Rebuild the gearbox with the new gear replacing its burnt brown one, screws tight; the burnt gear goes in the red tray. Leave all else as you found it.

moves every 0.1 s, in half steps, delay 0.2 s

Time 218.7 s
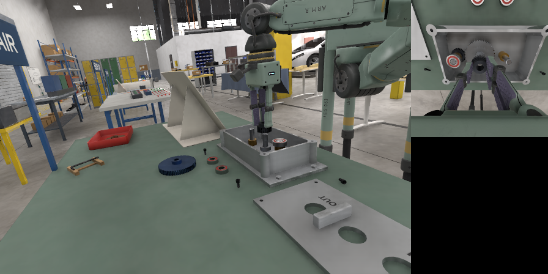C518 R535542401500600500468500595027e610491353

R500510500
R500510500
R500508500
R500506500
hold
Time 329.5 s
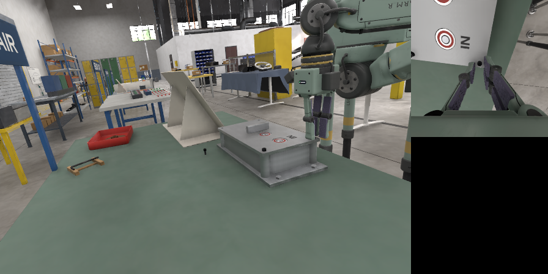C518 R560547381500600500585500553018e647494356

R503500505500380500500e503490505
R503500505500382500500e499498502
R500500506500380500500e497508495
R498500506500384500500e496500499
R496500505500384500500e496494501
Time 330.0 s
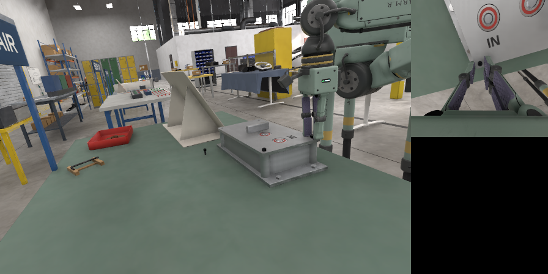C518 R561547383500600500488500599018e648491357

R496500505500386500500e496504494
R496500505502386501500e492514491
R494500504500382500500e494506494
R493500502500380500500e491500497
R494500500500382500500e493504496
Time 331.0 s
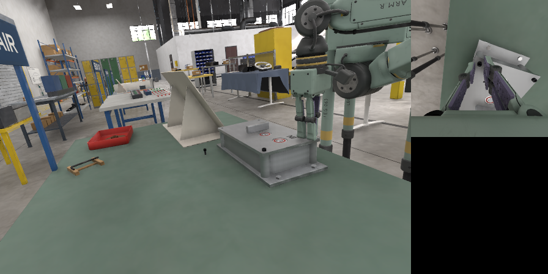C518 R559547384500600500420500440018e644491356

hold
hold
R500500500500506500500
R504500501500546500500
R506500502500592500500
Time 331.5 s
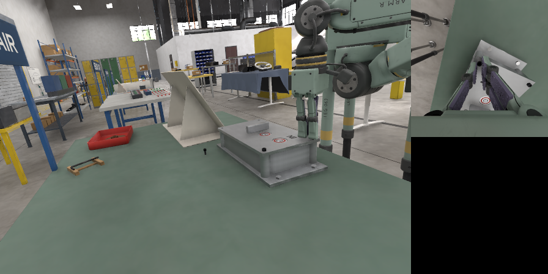C518 R558547384500600500427500431009e644489357

R506500500500612500500e485568470
R506500500500618500500
R507500498500618500500e494536487
R508500496500618500500e504510499
R506500496500616500500e504508499
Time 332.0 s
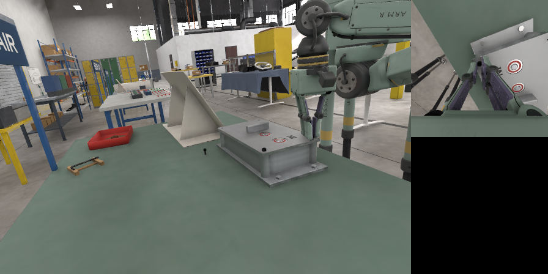C518 R560547384500600500401500515008e642502351

R504500493500618500500e504506499
R504500493500620500500e506504500
R503500492498618499500e503504499
R501498492498618499500e504496501
R499498491500618500500e508494503
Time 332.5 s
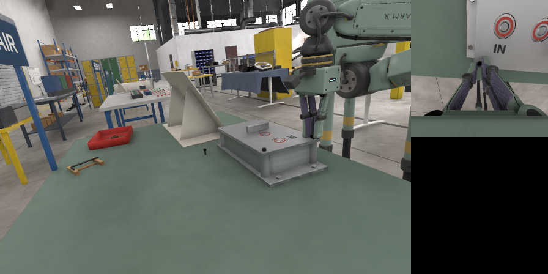C518 R561547384500600501460500592008e643505351

R498498493500616500500e500500500
R496498492497618501500e502498501
R496498494499620502500e500484506
R493498496500618500500e501484504
R492498497500618500500e496496499
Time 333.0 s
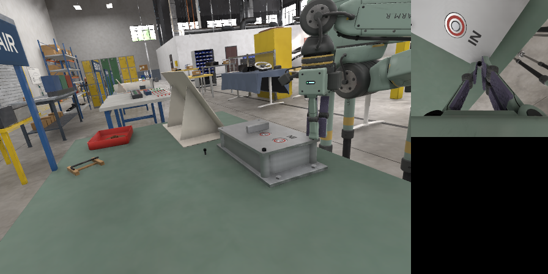C518 R561547382500600500565500576008e643505351

R494498498500620500500e496494501
R494498500499620502500e499492502
R493498502499620502500e492502497
R495498503500620500500e491500497
R494498504500620500500e494494500
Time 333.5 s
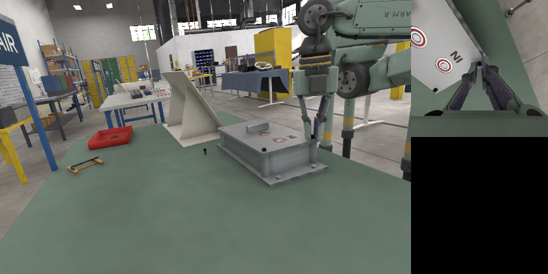C518 R559547381500600500593500464008e643503351

R496498505500620500500e492502497
R498498506499614502510
R499498504499574502509
R499498502500526500500
hold
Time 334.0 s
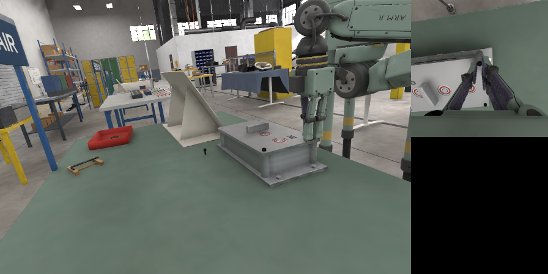C518 R558547383499600500513501401012e640506350

hold
hold
R501502496500450500500e515470511
R502502494500400500500
R504500495500382500500
R504498495500382500500
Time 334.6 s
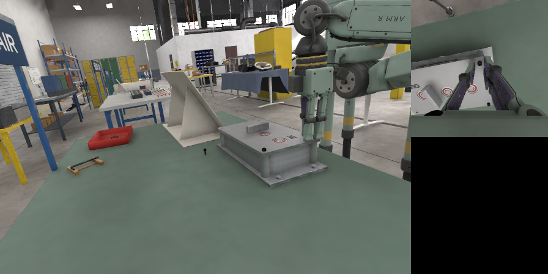C518 R558547382500600500522500402018e640505350

R506500496500380500500e517464518
R507500498500384500500e513482511
R507500498500380500500e512490508
R506500500500380500500e508500503
R506500502500384500500e506504500
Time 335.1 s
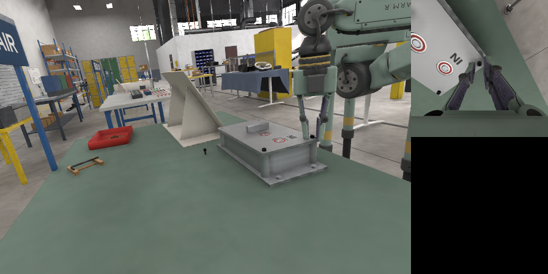C518 R559547381500600500594500467018e645493355

R506500502500384500500e509494505
R505500504500380500500e507492504
R504500506500380500500e504490506
R503500505500382500500e504490506
R501500504500382500500e502498501
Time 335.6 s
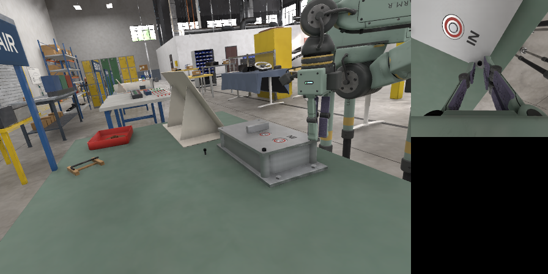C518 R561547382500600500562500578018e647492356

R500500506499382502500e497508495
R497500508500382500500e497502497
R496500505500384500500e496498499
R496500505500386500500e495504496
R496500505500384500500e492510493
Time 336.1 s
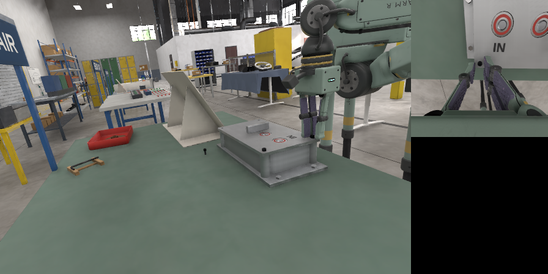C518 R561547383500600500467500594018e647492357

R495500503500384500500e491504495
R493500502500384500500e493502496
R494500500500380500500e494498498
R494500498500380500500e494502498
R494500498500388500482e498486506
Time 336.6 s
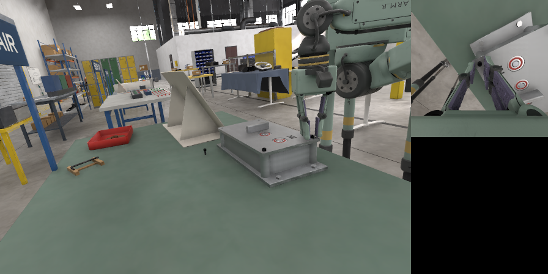C518 R560547384500600500400500503018e645492356

R496500499500426500500
hold
R500500500500496500500
R500500500
hold
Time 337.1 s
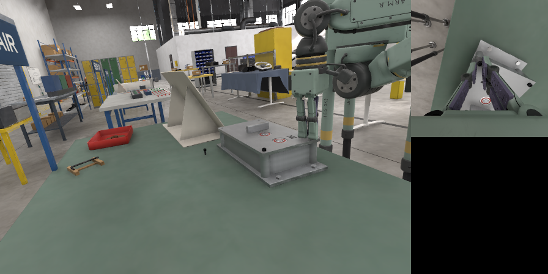C518 R558547384500600500427500431010e644489357

R500500500500506500500
R504500501500544500500
R506500502500592500500
R506500502500614500500e487570468
R506500500500616500500
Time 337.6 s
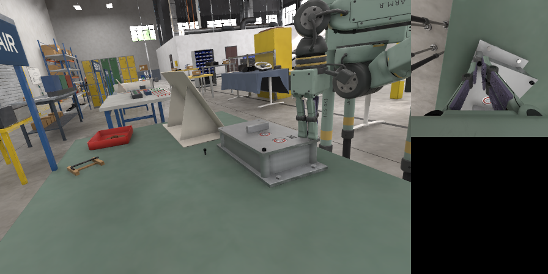C518 R558547384500600500419500441008e644491356

R507500498500618500500e496538486
R508500496500618500500e504510499
R506500496500620500500e504508499
R506500494500618500500e504506501
R504500493500618500500e504502501
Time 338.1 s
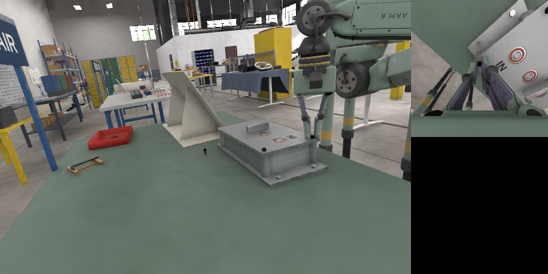C518 R560547384500600500407500536008e642504351

R503498492498616499500e500502500
R501498492498620499500e501494503
R501498492498620499500e503494503
R498498493500616500500e500500500
R496498492500620500500e500496500
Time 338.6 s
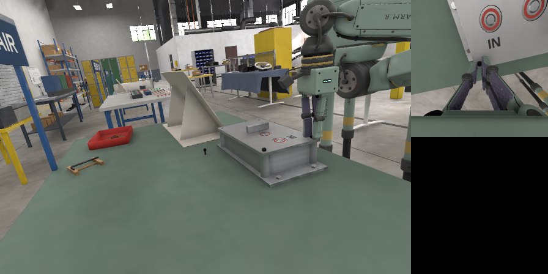C518 R561547383500600500504500600008e643505351

R496498494500618500500e503482505
R495498496497618501500e498484506
R495498496497618501500e496498501
R494498498500618500500e496494501
R494498500500620500500e497488503
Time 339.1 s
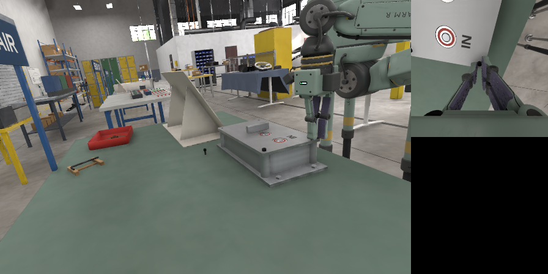C518 R560547381500600500592500540008e643504351

R493498502500620500500e491502497
R495498503500618500500e492502497
R494498504500618500500e496494499
R496498505500618500500e495502496
R498498506500612500510
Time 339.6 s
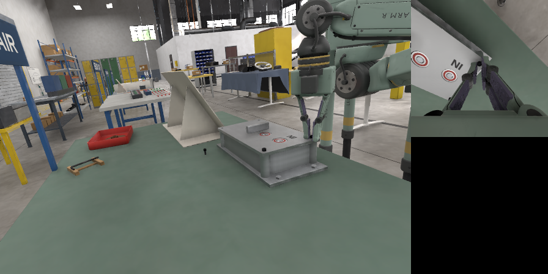C518 R558547382500600500575500434008e642503351

R499498504500572500500
hold
hold
R500500500500500500500
hold
